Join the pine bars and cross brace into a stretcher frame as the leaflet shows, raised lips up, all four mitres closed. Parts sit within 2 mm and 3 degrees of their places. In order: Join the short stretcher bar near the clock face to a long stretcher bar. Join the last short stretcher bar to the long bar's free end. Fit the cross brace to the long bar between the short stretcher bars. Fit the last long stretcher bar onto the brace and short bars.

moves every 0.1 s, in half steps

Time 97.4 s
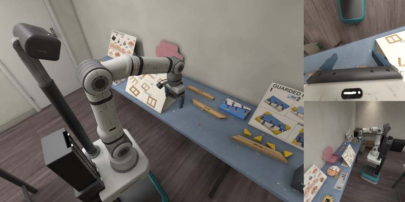C544 R520658409499600500443500582110e449573356

hold
B500500503
B500500510
B500500522
B500500537
R499500501 B500500552
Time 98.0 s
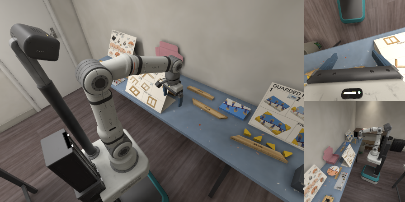C544 R517658412499600500440500580110e448573356

B500500565
R499500501 B501501578
B501501590
R498500501 B501501602
B501502612
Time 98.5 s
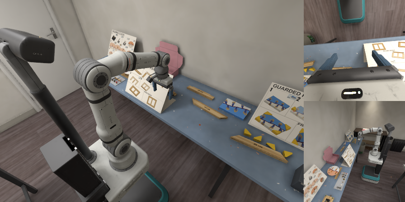C544 R503658427499600500425500566110e447573358

R498500501500498500500 B501502620
B501503621
B500503622
B499503624
B500506622
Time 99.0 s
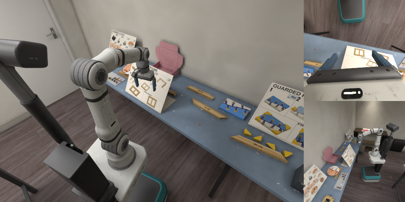C544 R476658443500600500409500540110e443573361

B501507616
B500505607
R505498493 B499505600
B501509587
B501508576
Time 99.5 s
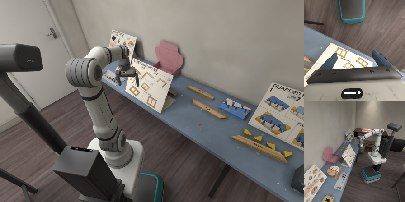C544 R449659452500600499401500516110e439573363

B500507564
R506496494 B501509550
R498502504500502500500 B501510537
B502509526
B508510515
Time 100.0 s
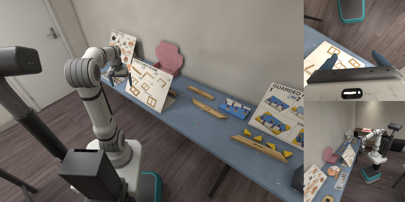C544 R439658451500600500400500506110e437573363

R502500504 B516510507
B525509499
B533507488
B540506483
B546506482
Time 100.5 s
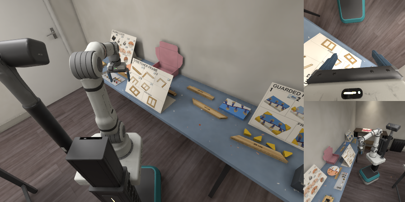C544 R435658466500600500400500502110e436573375

B551505482
R500500500 B555504482
B557504482
B556503482
B554502482
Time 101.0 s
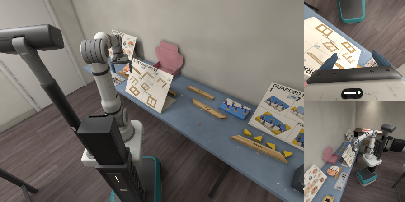C544 R436658493500600499400500502110e437573401

B551502482
B546501482
B539501482
B531500482
B523500482
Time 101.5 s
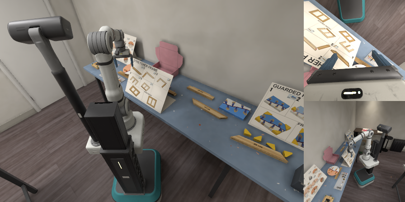C544 R436658512500600499400500502110e437573422

B514500482
hold
hold
hold
hold
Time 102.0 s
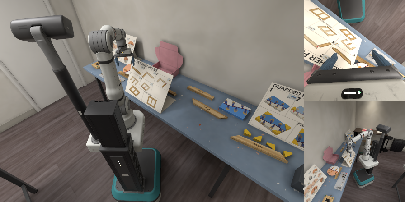C544 R439658514500600500400500504110e438573425

hold
hold
B500500500
E491502
E467508
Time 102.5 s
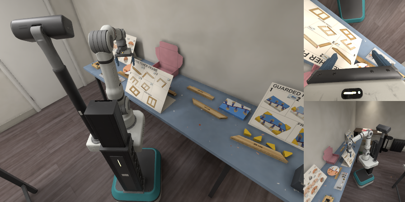C544 R439658514500600499400500505110e438573425

E433517
E398526
E371533
E358536
E360536
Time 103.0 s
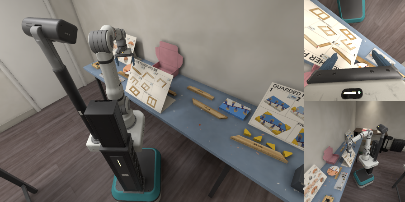C544 R439658514500600500400500505110e438573425

E378531
E410523
hold
hold
hold
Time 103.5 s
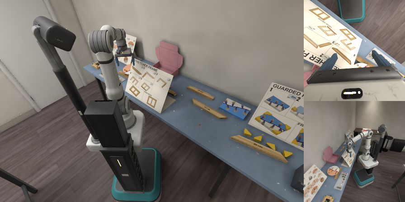C544 R439658514500600500400500505110e438573425

hold
hold
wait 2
R492504506500508500460
R478510515500518500460
R458522532500534500460
